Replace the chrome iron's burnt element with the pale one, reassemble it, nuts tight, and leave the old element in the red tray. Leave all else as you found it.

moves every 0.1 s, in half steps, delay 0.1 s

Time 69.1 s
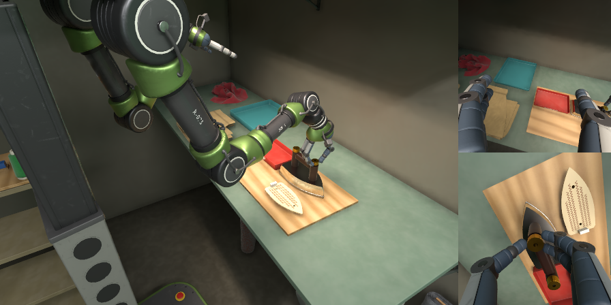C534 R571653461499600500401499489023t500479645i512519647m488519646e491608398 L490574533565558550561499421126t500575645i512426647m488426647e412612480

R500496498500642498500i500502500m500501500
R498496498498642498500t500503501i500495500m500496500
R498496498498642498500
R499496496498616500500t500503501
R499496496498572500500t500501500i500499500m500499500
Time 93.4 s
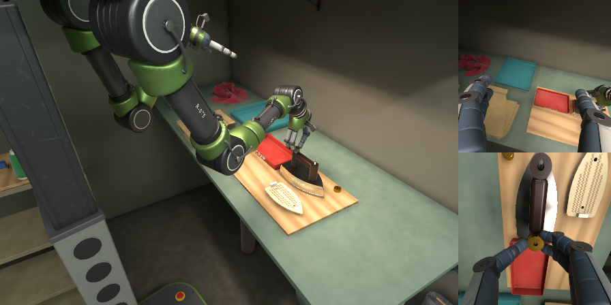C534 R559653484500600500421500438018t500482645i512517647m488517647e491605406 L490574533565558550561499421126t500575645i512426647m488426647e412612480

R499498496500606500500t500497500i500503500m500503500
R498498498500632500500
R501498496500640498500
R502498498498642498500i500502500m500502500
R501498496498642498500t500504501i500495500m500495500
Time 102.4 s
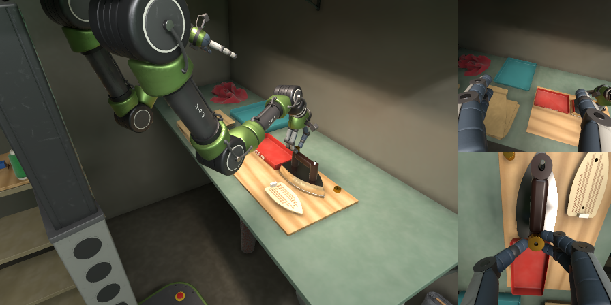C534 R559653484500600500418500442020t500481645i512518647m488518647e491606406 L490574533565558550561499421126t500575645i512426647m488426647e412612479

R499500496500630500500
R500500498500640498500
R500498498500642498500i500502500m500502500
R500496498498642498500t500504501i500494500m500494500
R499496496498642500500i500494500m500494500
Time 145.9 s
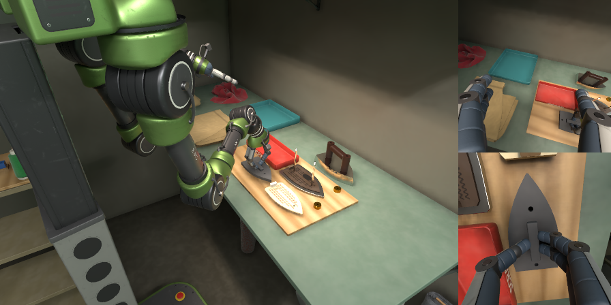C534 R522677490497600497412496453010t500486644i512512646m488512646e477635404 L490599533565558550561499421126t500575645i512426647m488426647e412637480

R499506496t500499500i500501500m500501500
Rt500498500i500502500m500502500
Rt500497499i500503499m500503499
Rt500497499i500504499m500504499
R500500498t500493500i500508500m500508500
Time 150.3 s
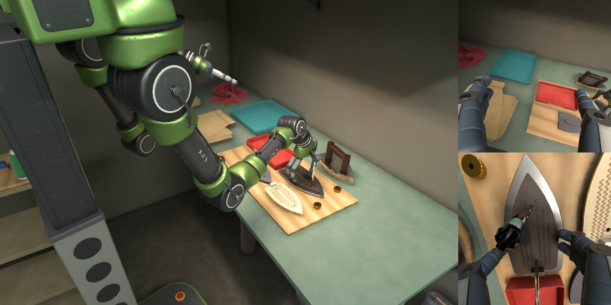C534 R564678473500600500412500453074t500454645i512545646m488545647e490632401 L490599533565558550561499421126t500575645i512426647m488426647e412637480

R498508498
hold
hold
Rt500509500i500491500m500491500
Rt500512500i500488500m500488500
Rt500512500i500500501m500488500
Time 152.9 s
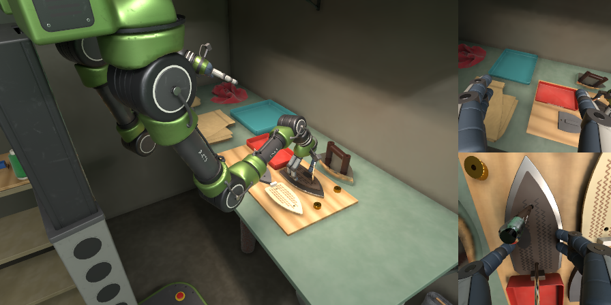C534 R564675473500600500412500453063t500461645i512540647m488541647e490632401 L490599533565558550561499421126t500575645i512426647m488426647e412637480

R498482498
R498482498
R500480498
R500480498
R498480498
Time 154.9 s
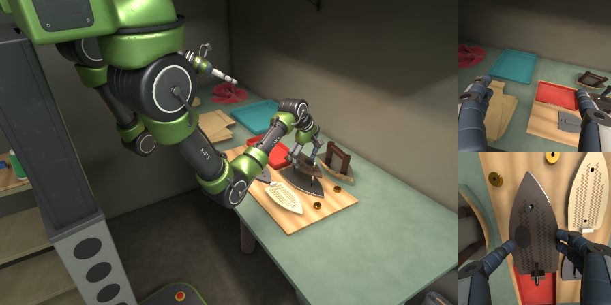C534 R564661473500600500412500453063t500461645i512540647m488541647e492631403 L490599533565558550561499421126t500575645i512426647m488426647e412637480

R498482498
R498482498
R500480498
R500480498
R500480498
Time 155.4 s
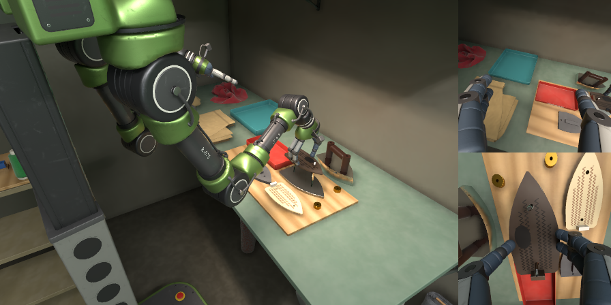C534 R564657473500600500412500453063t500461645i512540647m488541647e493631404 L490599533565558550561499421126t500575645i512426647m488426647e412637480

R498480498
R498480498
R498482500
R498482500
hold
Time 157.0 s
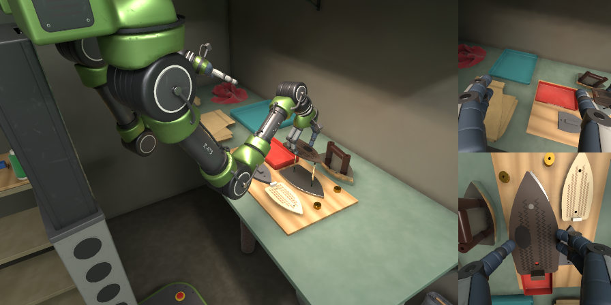C534 R562648478500600500412500452063t500461645i512540647m488541647e495628409 L490599533565558550561499421126t500575645i512426647m488426647e412637480

R442488619498494500500
R440494620
R440504620
R440516619
R443536613500500500500
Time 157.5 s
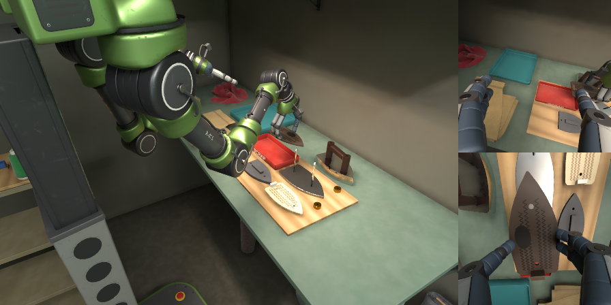C534 R550646503500600498414499449063t500461645i512540647m488541647e494620424 L490599533565558550561499421126t500575645i512426647m488426647e412637480

R448556604500502500500
R457582585500504500500
R469598562500506500500
R481596536
R490578515
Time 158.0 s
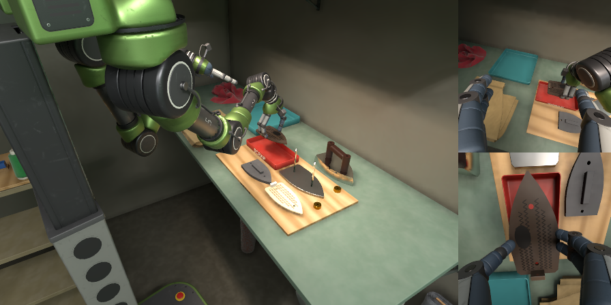C534 R540659524500600497413499450063t500461645i512540647m488541647e491610437 L490599533565558550561499421126t500575645i512426647m488426647e412637480

R495548503502502498500
R498522498
hold
hold
hold
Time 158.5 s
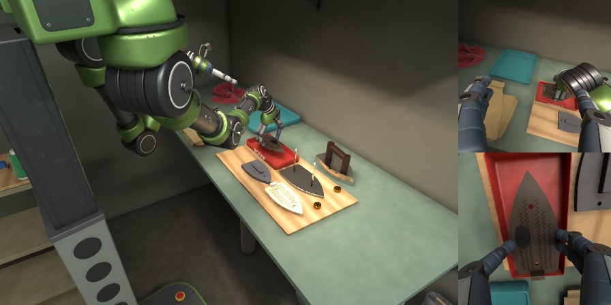C534 R539670527501600498412499452063t500461645i512540647m488541647e491609439 L490599533565558550561499421126t500575645i512426647m488426647e412637480

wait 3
R501498496
hold
hold
R501512494502502500500
R503528492504502501500
R503542492
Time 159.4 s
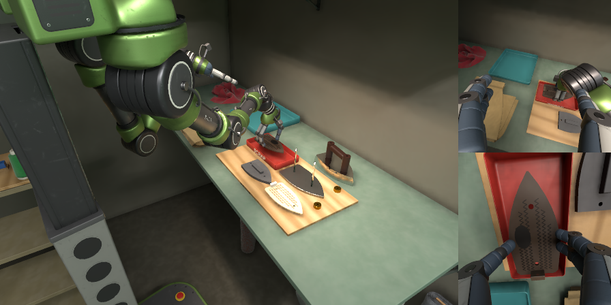C534 R539671527501600498412500452063t500461645i512540647m488541647e491609439 L490599533565558550561499421126t500575645i512426647m488426647e412637480

R501544494
R501536496502502500500
R499528496t500527493m500478496
Rt500520496i500484498m500484498
R499506496t500506500i500495500m500494500
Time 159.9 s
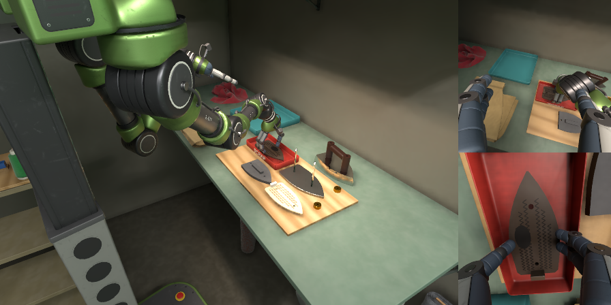C534 R539679526500600499412500453063t500461645i512540647m488541647e491608439 L490599533565558550561499421126t500575645i512426647m488426647e412637480

Rt500496501i500502500m500501500
Rt500495501i500503500m500502500
Rt500494500i500504500
Rt500497500i500502500
Rm500502500
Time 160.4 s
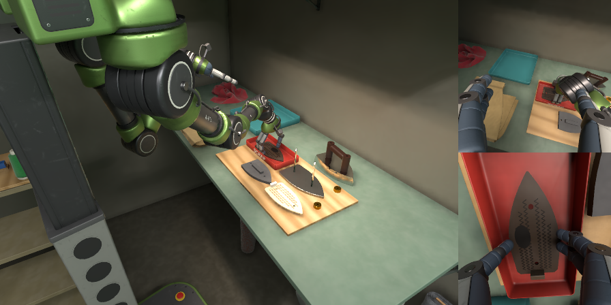C534 R539680526500600499412500453069t500456646i512542647m488542647e491608439 L490599533565558550561499421126t500575645i512426647m488426647e412637480

Ri500501500
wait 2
R499476496
R499448496t500497500i500504500m500506500
R500414488500498500500m500504500
R502392474500496500500m500502500
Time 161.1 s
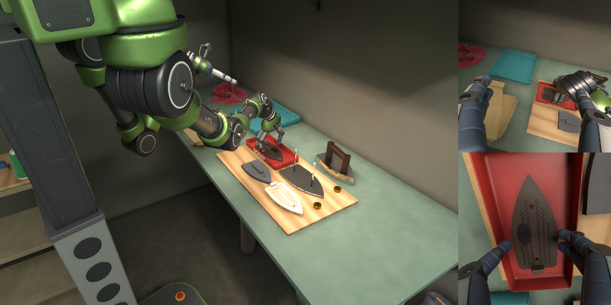C534 R539675526500600499412500453074t500454646i512545647m488546647e491609438 L490599533565558550561499421126t500575645i512426647m488426647e412637480

R502392444500494500500
R504402416500494502500
R504424391500494502500
R506444378
R505464367
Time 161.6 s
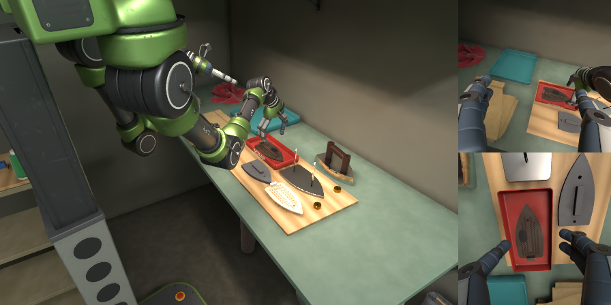C534 R540655512500600500413500450077t500453646i512546647m488547647e489619428 L490599533565558550561499421126t500575645i512426647m488426647e412637480

R506476363
R506488361
R506498361
R506508361498502500500
R506514361498504500500
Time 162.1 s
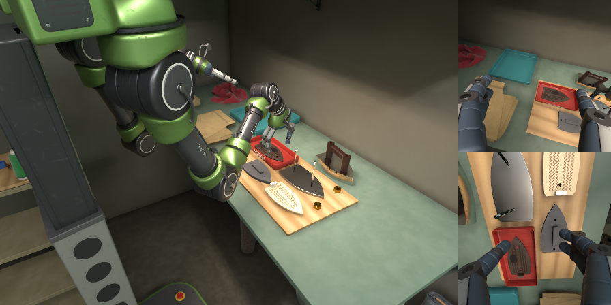C534 R542652484500600500414500449077t500453646i512546647m488547647e486631409 L490599533565558550561499421126t500575645i512426647m488426647e412637480

R506522365
R505532367500506500500
R504546375
R503556385500504500500
R501560413
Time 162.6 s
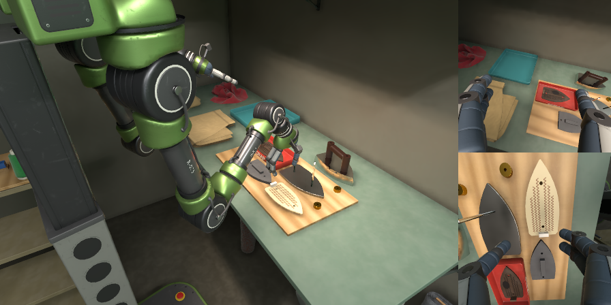C534 R543658456500600501412500452077t500453646i512546647m488547647e478638389 L490599533565558550561499421126t500575645i512426647m488426647e412637480

R501556441
R500538470
hold
hold
hold
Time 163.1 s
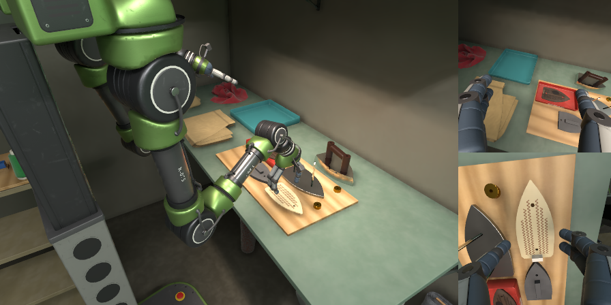C534 R543667446500600500412500453077t500453646i512546647m488547647e471640379 L490599533565558550561499421126t500575645i512426647m488426647e412637480

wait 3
R498500500
hold
hold
R498498500
hold
hold
R496518497
R496536497498500500500
R496552497
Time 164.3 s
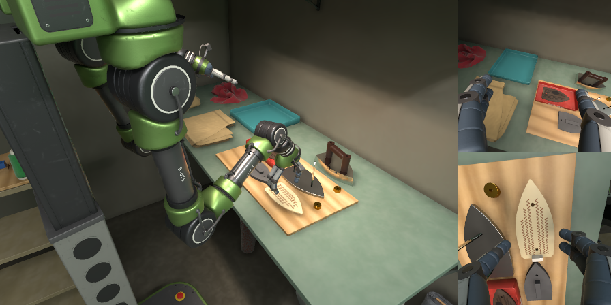C534 R543668447500600500412500453077t500453646i512546647m488547647e470640379 L490599533565558550561499421126t500575645i512426647m488426647e412637480

R498552498
R496546497
R496534497t500504500i500496500m500496500
Rt500511500i500488500m500489500
R498508500t500512500i500488500m500489500
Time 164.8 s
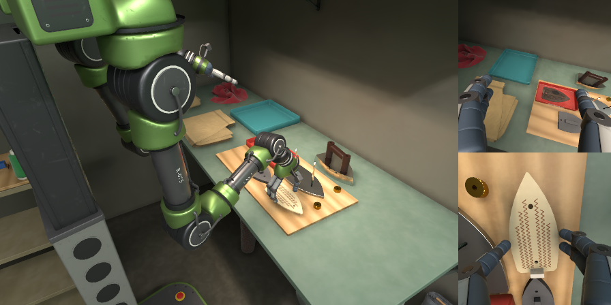C534 R543678446500600499412500453076t500453646i512546647m488546647e469640377 L490599533565558550561499421126t500575645i512426647m488426647e412637480

Rt500512500i500488500m500488500
Rt500501500i500499500m500500499
Rt500511498i500492499m500493499
Rt500521495i500484497m500485498
Rt500528493i500478496m500479497
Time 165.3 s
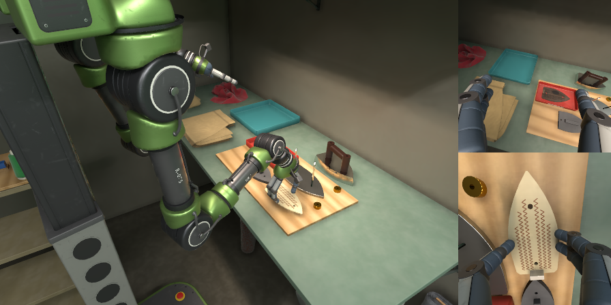C534 R543678446500600499412500453064t500460646i512539647m488541646e469640377 L490599533565558550561499421126t500575645i512426647m488426647e412637480

R498504498t500528493
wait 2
R498486498
R500466500
R508436511
R517416523
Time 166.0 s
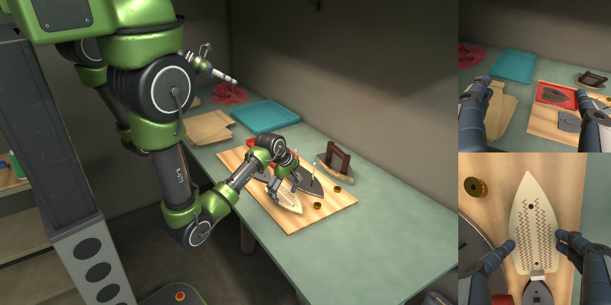C534 R543677446500600499412499453063t500461645i512540647m488541647e469640378 L490599533565558550561499421126t500575645i512426647m488426647e412637480

R529408537
R537408548
R542410555
R540416555
R534430545
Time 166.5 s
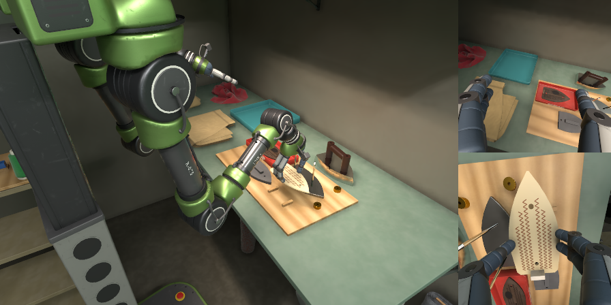C534 R549659454500600499412500453063t500461645i512540647m488541647e479638389 L490599533565558550561499421126t500575645i512426647m488426647e412637480

R524448532
R514468516
R505484507502500500500
hold
hold
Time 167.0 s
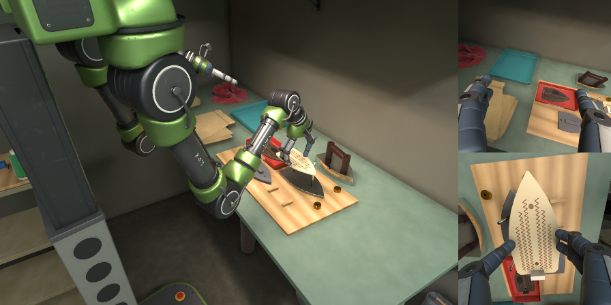C534 R554649461500600499412500453063t500461645i512540647m488541647e487634397 L490599533565558550561499421126t500575645i512426647m488426647e412637480

hold
R511498510
R523498526
R538496542500502500500
R547496553
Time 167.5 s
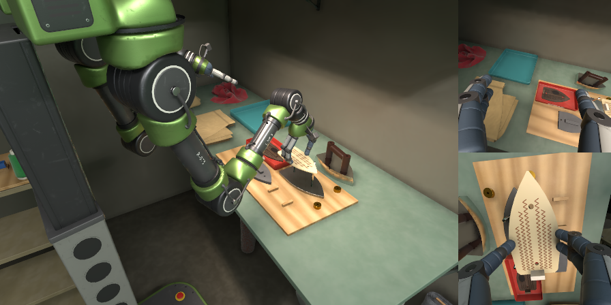C534 R557649464500600500412500453063t500461645i512540647m488541647e488634399 L490599533565558550561499421126t500575645i512426647m488426647e412637480

R543500549
R533504537
R519504521502500500500
hold
hold
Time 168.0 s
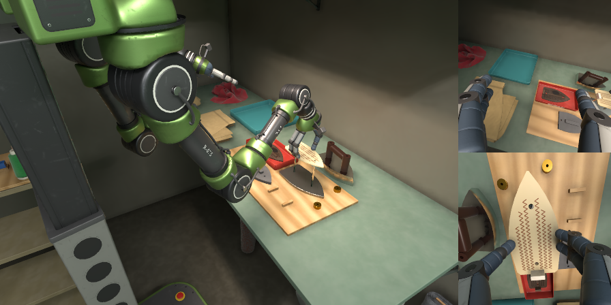C534 R564650473499600500411499454063t500461645i512540647m488541647e495629406 L490599533565558550561499421126t500575645i512426647m488426647e412637480

R498498498500500500500
hold
hold
R498500500
R498504500498498498500
R498508500
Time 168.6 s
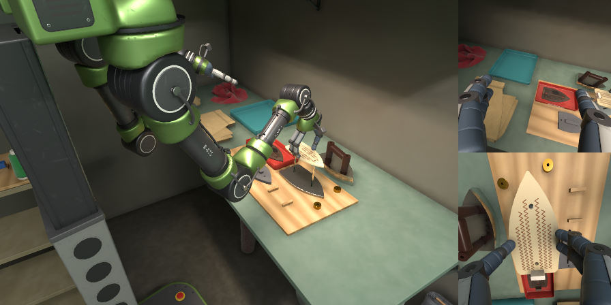C534 R564650473499600500411499454063t500461645i512540647m488541647e495629407 L490599533565558550561499421126t500575645i512426647m488426647e412637480

R498510498
R498510498500500500500
R498510498
hold
hold
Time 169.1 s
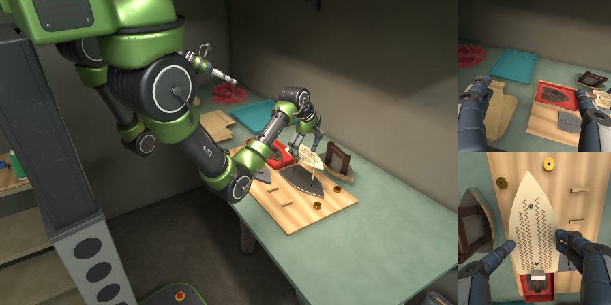C534 R564652473500600499412499453063t500461645i512540647m488541647e495629406 L490599533565558550561499421126t500575645i512426647m488426647e412637480

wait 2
R498502498
R498508498
R498512498
R498512498
R498508498
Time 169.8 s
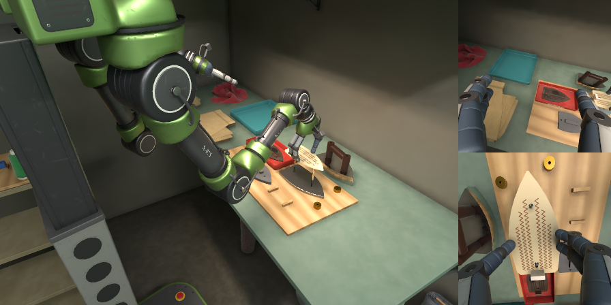C534 R564654473500600499412499453063t500461645i512540647m488541647e494630406 L490599533565558550561499421126t500575645i512426647m488426647e412637480

hold
hold
hold
R498506498
R498516498
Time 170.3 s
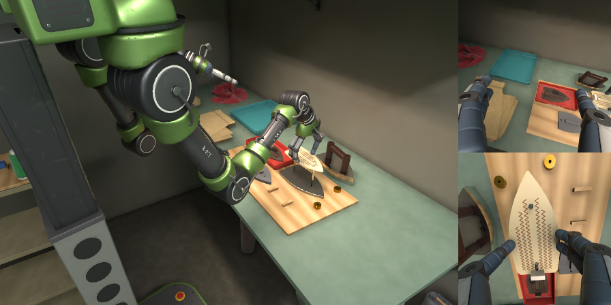C534 R564655473500600499412499453063t500461645i512540647m488541647e494630405 L490599533565558550561499421126t500575645i512426647m488426647e412637480

R498522498
R498524498
R498524498
R498524498
R498522498
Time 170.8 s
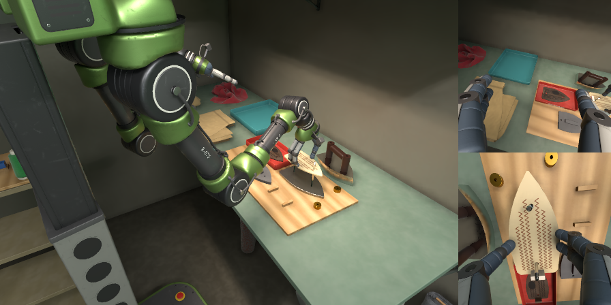C534 R564660473500600499412499453063t500461645i512540647m488541647e493630404 L490599533565558550561499421126t500575645i512426647m488426647e412637480

R498522498
R498524498
R498524498
R498524498
R500524498
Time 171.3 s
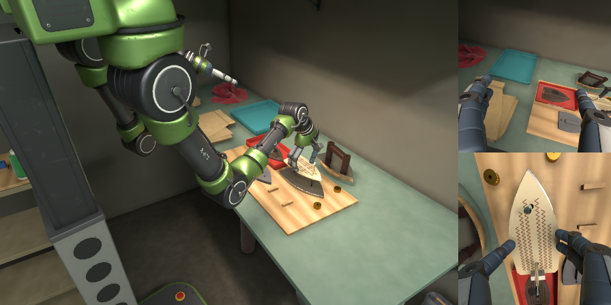C534 R564665473500600499412499453063t500461645i512540647m488541647e492631403 L490599533565558550561499421126t500575645i512426647m488426647e412637480

R500524498
R498524498
R498522500
R498524500
R498524498
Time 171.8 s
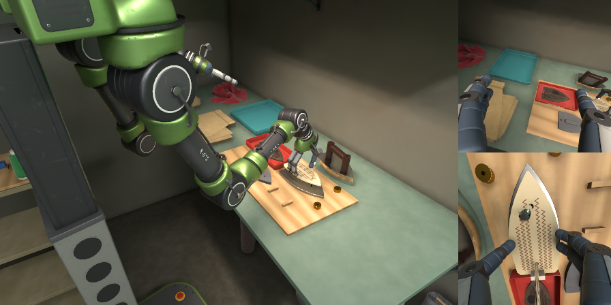C534 R564671473500600499412499453063t500461645i512540647m488541647e491632402 L490599533565558550561499421126t500575645i512426647m488426647e412637480

R498524498
R498522498
R500522498
R500522498
R498520498t500527493
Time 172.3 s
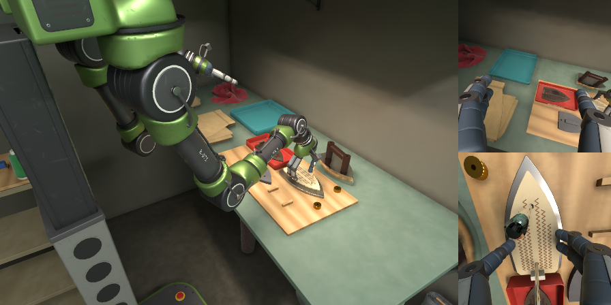C534 R564676473500600499412499453063t500461645i512540647m488541647e491632402 L490599533565558550561499421126t500575645i512426647m488426647e412637480

R498514498t500519496i500484497m500485498
Rt500503500i500497500m500497500
Rt500492501i500506500m500505500
Rt500490500i500508500m500506500
Rt500489500i500509500m500507500
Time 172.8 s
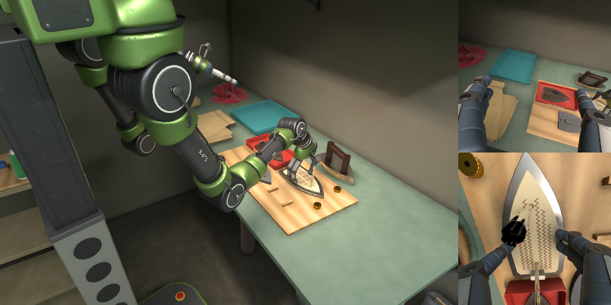C534 R564679473500600499412499453067t500458646i512542647m488543647e490632401 L490599533565558550561499421126t500575645i512426647m488426647e412637480

Rt500492500i500505500m500504500
Rt500498500i500501500m500501500
Rt500501500
hold
hold
Rt500501500
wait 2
R498478500t500508500i500492500m500492500
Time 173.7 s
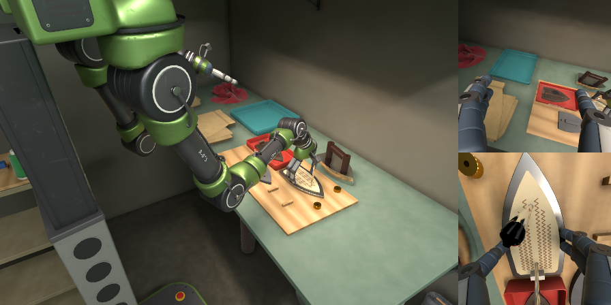C534 R564679473500600499412499453080t500451646i512548647m488548647e490632401 L490599533565558550561499421126t500575645i512426647m488426647e412637480

R498454500t500512500i500489500m500489500
R494420501502502500500t500512500i500489500m500488500
R488398502t500512500i500488500m500488500
R477384507500502500500t500512500i500488500m500488500
R464382511500502500500t500512500i500487500m500488500
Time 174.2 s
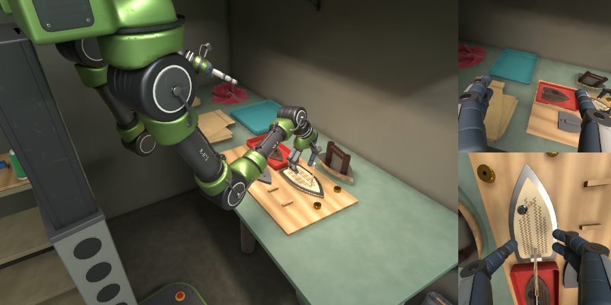C534 R563665473500600500411500454051t500466646i512534647m488533647e491632402 L490599533565558550561499421126t500575645i512426647m488426647e412637480

R447392518t500504499i500497499m500497499
R430406524t500512497i500490498m500490498
R410428533t500503499i500497499m500497499
R397452537500498500500t500511497i500490498m500491498
R389486540500496500500t500497502i500500501m500501501
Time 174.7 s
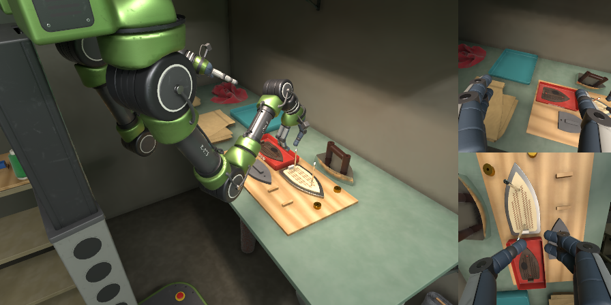C534 R550645479500600500411500454027t500479644i512523646m488522646e490630408 L490599533565558550561499421126t500575645i512426647m488426647e412637480

R389514542
R397544539500496502500
R410568533
R427588526t500499500
R445598518502500500500
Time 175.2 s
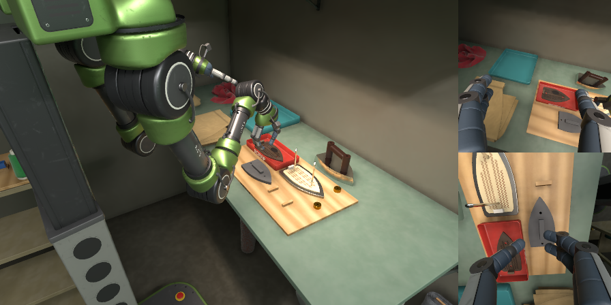C534 R528652487500600500412500452030t500476646i512522647m488523647e481632408 L490599533565558550561499421126t500575645i512426647m488426647e412637480

R464590511502502500500
R479570505
R492542501
hold
R498506498
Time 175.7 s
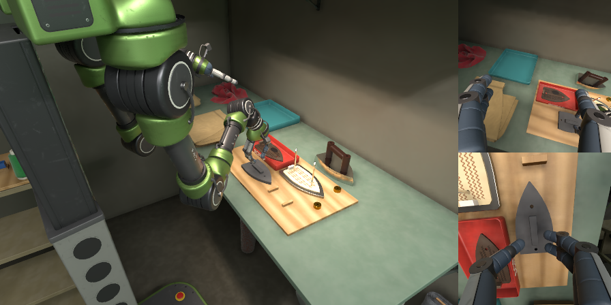C534 R522667490500600500412500453030t500476646i512522647m488523647e476635403 L490599533565558550561499421126t500575645i512426647m488426647e412637480

hold
hold
hold
R500516498
R500534498
R500550498
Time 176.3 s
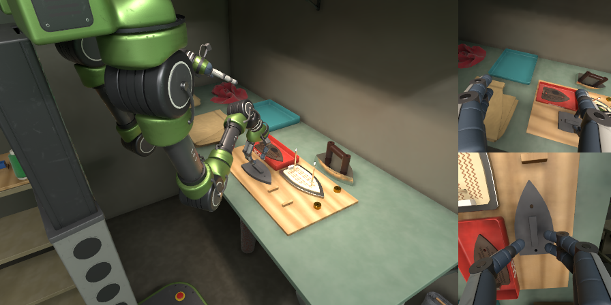C534 R522669490500600500412500453030t500476646i512522647m488523647e476635403 L490599533565558550561499421126t500575645i512426647m488426647e412637480

R500550498
R500542498500502498500
R501532496t500505500i500496500m500496500
R500518498i500495500m500495500
R498508498500500500500t500506500i500495500m500495500
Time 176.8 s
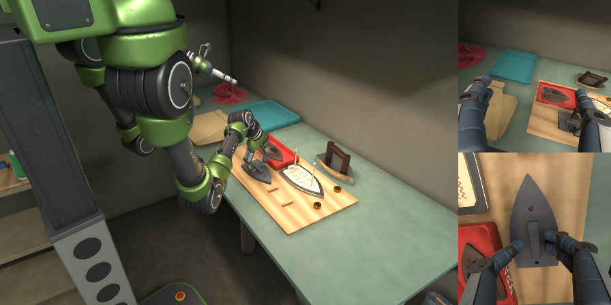C534 R522678490500600500411500454026t500478646i512521647m488521647e476635401 L490599533565558550561499421126t500575645i512426647m488426647e412637480

Rt500505500i500495500m500495500
Rt500505500i500495500m500495500
Rt500505500i500495500m500495500
Rt500506500i500495500m500495500
Rt500501500i500499500m500499500
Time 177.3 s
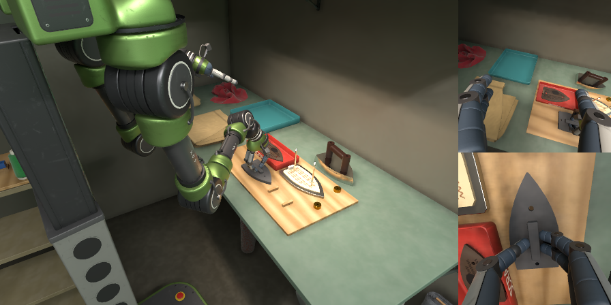C534 R522679490500600500411500454014t500484646i512515647m488515647e475635401 L490599533565558550561499421126t500575645i512426647m488426647e412637480

Rt500512494i500490496m500491496
Rt500523488i500482492m500482492
Rt500529482i500476488m500477488
Rt500529483
Rm500477489
R501488496
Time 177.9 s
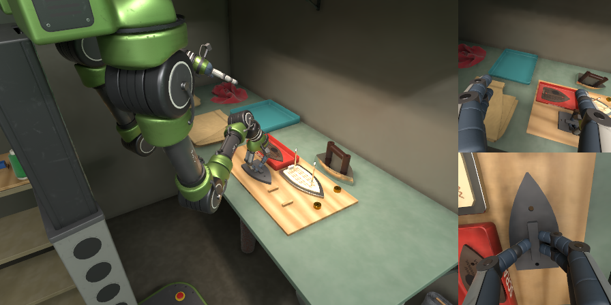C534 R522679490500600500411500454010t500486644i512513646m488513646e476635401 L490599533565558550561499421126t500575645i512426647m488426647e412637480

R501470494
R513444484502496500500
R531420468502494498500
R548408448500492498500
R562412434
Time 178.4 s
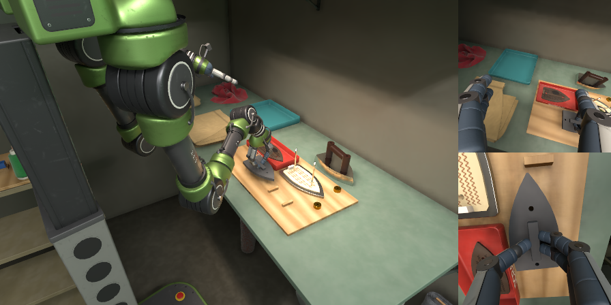C534 R525671487500600500412500452010t500487644i512513646m488513646e476636401 L490599533565558550561499421126t500575645i512426647m488426647e412637480

R570422425
R574432420
R577438418500500500500
R577440418500502500500
R576440420500504500500
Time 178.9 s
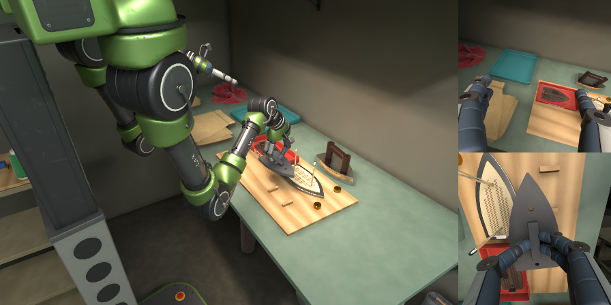C534 R541657471500600500413500450010t500487644i512513646m488513646e480636397 L490599533565558550561499421126t500575645i512426647m488426647e412637480

R574442422500504500500
R567446429500504500500
R553454443500504500500
R534466461
Rt500527485i500476488
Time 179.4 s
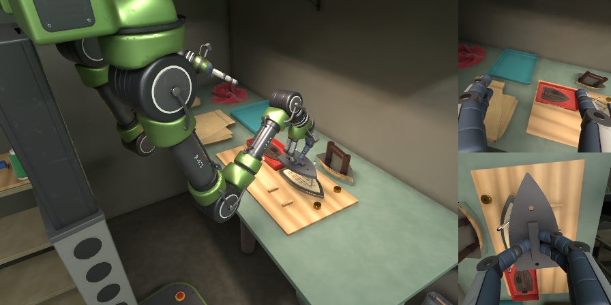C534 R555647456499600501412500453010t500487644i512513646m488513646e486635395 L490599533565558550561499421126t500575645i512426647m488426647e412637480

hold
hold
hold
R508492517498502500500
R518494539
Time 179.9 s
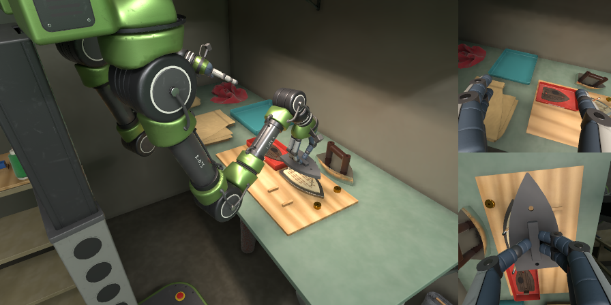C534 R557646455500600500412500453010t500487644i512513646m488513646e488635395 L490599533565558550561499421126t500575645i512426647m488426647e412637480

R531492565498502502500
R535494580497502504500
R533496576
R526498558498500502500
R513498534
